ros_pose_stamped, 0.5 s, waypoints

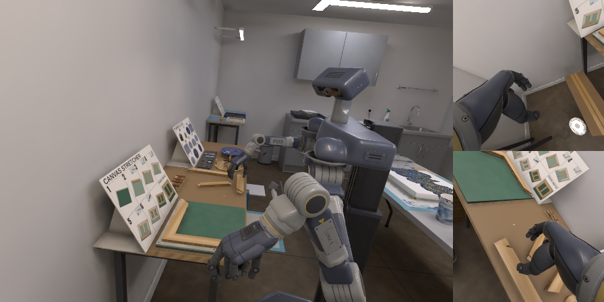R 432 -260 83, 1 1 -100, 74 68 2, 65, tips 15 6 124, 24 87 126, 6 87 125, -10 40 66, -21 39 60. L 270 552 212, 1 0 -100, -92 -39 -1, 58, tips 15 -10 125, 23 -83 125, 7 -83 125, -10 -40 66, -22 -39 59. Base. Camera 216 971 626, 22 -93 -31, -96 -26 9
right_pose: {position: {x: 0.4322, y: -0.2603, z: 0.0826}, orientation: {x: 0.403, y: 0.915, z: 0.008, w: 0.004}}
right_gripper: {position: 0.0652}
right_thumb: {thumb_x: 0.0148, thumb_y: 0.0065, thumb_z: 0.1244}
right_index: {index_x: 0.0235, index_y: 0.0868, index_z: 0.1256}
right_middle: {middle_x: 0.0064, middle_y: 0.0866, middle_z: 0.1251}
right_ring: {ring_x: -0.0098, ring_y: 0.0402, ring_z: 0.0659}
right_little: {little_x: -0.0214, little_y: 0.0391, little_z: 0.0598}
left_pose: {position: {x: 0.2697, y: 0.5525, z: 0.2125}, orientation: {x: -0.833, y: 0.553, z: -0.004, w: 0.001}}
left_gripper: {position: 0.0580}
left_thumb: {thumb_x: 0.0153, thumb_y: -0.0101, thumb_z: 0.1246}
left_index: {index_x: 0.0232, index_y: -0.0829, index_z: 0.1255}
left_middle: {middle_x: 0.0066, middle_y: -0.0832, middle_z: 0.1254}
left_ring: {ring_x: -0.0099, ring_y: -0.0401, ring_z: 0.0661}
left_little: {little_x: -0.0215, little_y: -0.0388, little_z: 0.0595}
base: {forward: 0.0000, left: 0.0000, turn_left: 0.000}

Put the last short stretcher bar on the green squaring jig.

right_pose: {position: {x: 0.4280, y: -0.3313, z: 0.0603}, orientation: {x: 0.623, y: 0.782, z: -0.001, w: 0.000}}
right_thumb: {thumb_x: 0.0150, thumb_y: 0.0059, thumb_z: 0.1246}
right_index: {index_x: 0.0235, index_y: 0.0862, index_z: 0.1255}
right_middle: {middle_x: 0.0063, middle_y: 0.0864, middle_z: 0.1250}
right_ring: {ring_x: -0.0098, ring_y: 0.0403, ring_z: 0.0660}
right_little: {little_x: -0.0212, little_y: 0.0391, little_z: 0.0598}
left_pose: {position: {x: 0.2697, y: 0.5527, z: 0.2125}, orientation: {x: -0.833, y: 0.553, z: -0.004, w: 0.001}}
left_gripper: {position: 0.0585}
left_thumb: {thumb_x: 0.0152, thumb_y: -0.0103, thumb_z: 0.1246}
left_index: {index_x: 0.0232, index_y: -0.0831, index_z: 0.1255}
left_middle: {middle_x: 0.0066, middle_y: -0.0834, middle_z: 0.1254}
left_ring: {ring_x: -0.0099, ring_y: -0.0401, ring_z: 0.0662}
left_little: {little_x: -0.0213, little_y: -0.0388, little_z: 0.0595}
base: {forward: 0.0000, left: 0.0001, turn_left: 0.000}
